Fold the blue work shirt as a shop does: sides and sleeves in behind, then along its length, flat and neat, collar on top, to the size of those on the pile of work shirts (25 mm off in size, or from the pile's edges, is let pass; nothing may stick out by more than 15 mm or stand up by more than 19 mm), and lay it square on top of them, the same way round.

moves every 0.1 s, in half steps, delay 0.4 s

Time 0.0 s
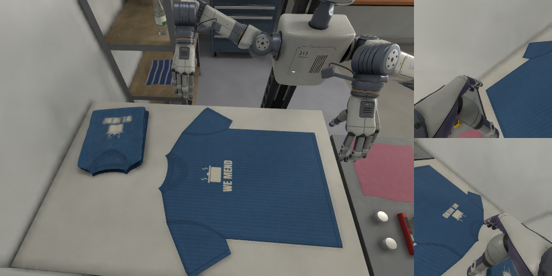C558 R482636388500600500493500400096t515488623i521606624m504606625r487607622l472604602e482618489 L592633325500600500507500600096t515512623i521394624m504394625r487393622l472396602e667617375

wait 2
L502500500 B500499500
L504500499 B500498500
L506500499 B500497500
L508500500 B500496500
L510500500 B500494500
L513500498 B500493500
L515500499 B500493500
L516500499 B500492500
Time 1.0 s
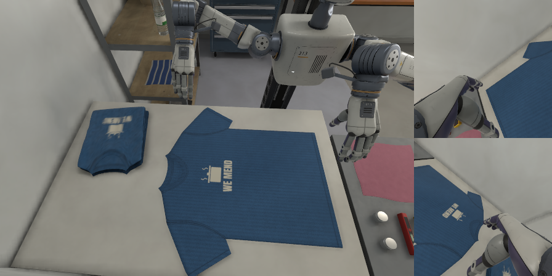C558 R481636388500600500493500400096t515488623i521606624m504606625r487607622l472604602e481618489 L592633325500600500507500600096t515512623i521394624m504394625r487393622l472396602e667617375

L518500500 B500491500
L519500498 B500490500
L521500498 B500490500
L523500498 B500489500
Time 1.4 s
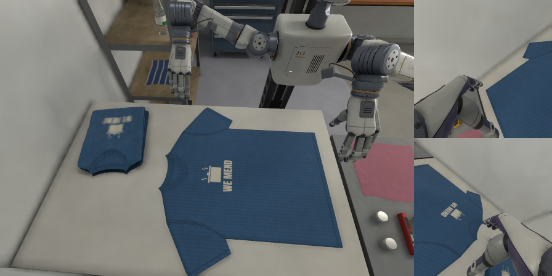C558 R478636389500600500493500400096t515488623i521606624m504606625r487607622l472604602e478618489 L592633325500600500507500600096t515512623i521394624m504394625r487393622l472396602e667618375

L525500499 B500488500
L525500499 B500487500
L525500497 B500486500
L529500498 B500485500
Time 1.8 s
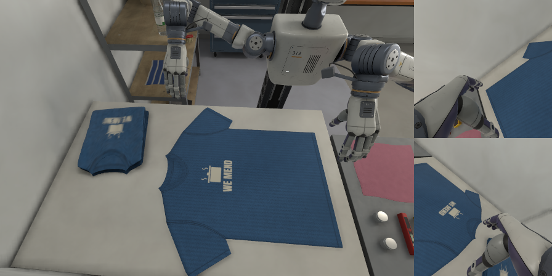C558 R474636389500600500493500400096t515488623i521606624m504606625r487607622l472604602e474618489 L592633325500600500507500600096t515512623i521394624m504394625r487393622l472396602e666618375

L529500498 B500485500
L531500498 B500485500
L533500497 B500484500
L533500497 B500484500
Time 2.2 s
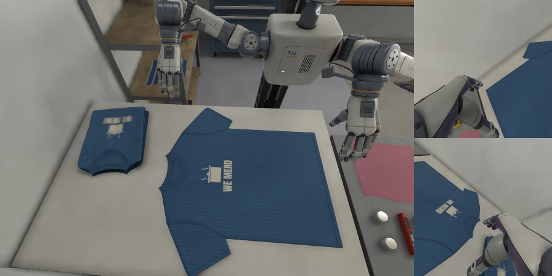C558 R469636389500600500493500400096t515488623i521606624m504606625r487607622l472604602e469618490 L592633325500600500507500600096t515512623i521394624m504394625r487393622l472396602e666619375

L531500498e527500506 B500484500
L533500499e529498508 B500483500
L535500497 B500483500
L533500499 B500483500
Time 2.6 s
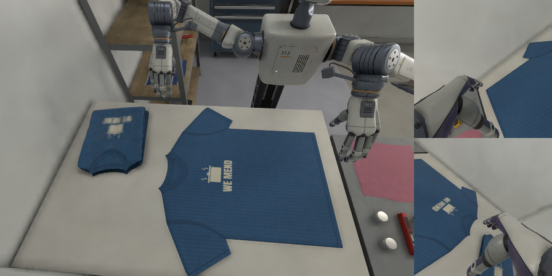C558 R462636390500600500493500400096t515488623i521606624m504606625r487607622l472604602e462618490 L592633325500600500507500600096t515512623i521394624m504394625r487393622l472396602e665621376

L533500499 B500483500
L535500497 B500482500
L535500497 B500483500
L533500497 B500483500
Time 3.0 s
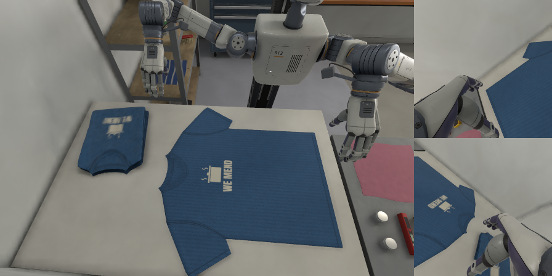C558 R454636390500600500493500400096t515488623i521606624m504606625r487607622l472604602e453618491 L592633325500600500507500600096t515512623i521394624m504394625r487393622l472396602e663621378

L533500499 B500483500
L533500499 B500484500
L533500499 B500484500
L533500497 B500484500
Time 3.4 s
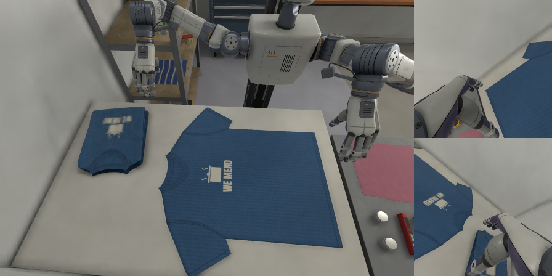C558 R447636391500600500493500400096t515488623i521606624m504606625r487607622l472604602e447618491 L592633325500600500507500600096t515512623i521394624m504394625r487393622l472396602e662622380

L529500498 B500484501
L529500498 B500485501
L529500498 B500486500
L529500498 B500486499
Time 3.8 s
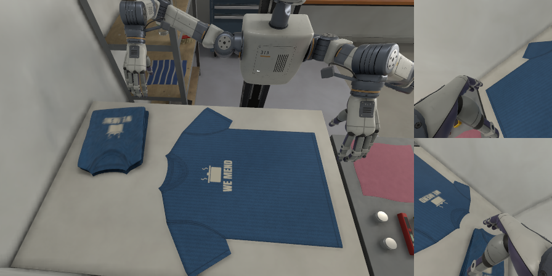C558 R440636391500600500493500400096t515488623i521606624m504606625r487607622l472604602e440618492 L592633325500600500507500600096t515512623i521394624m504394625r487393622l472396602e660624382

L527500497e520500510 B500487500
L525500499e518498510 B500487500
L523500498 B500488500
L523500498 B500489500
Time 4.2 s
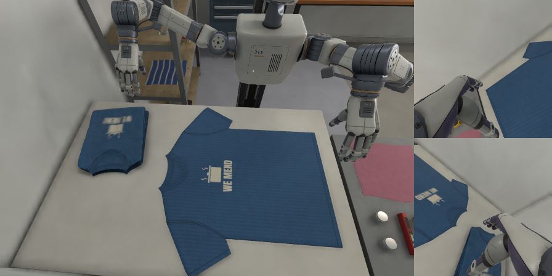C558 R433636392500600500493500400096t515488623i521606624m504606625r487607622l472604602e432618492 L592633325500600500507500600096t515512623i521394624m504394625r487393622l472396602e657626385

L521500498 B500490500
L518500500 B500491500
L516500499 B500492500
L515500499 B500492500
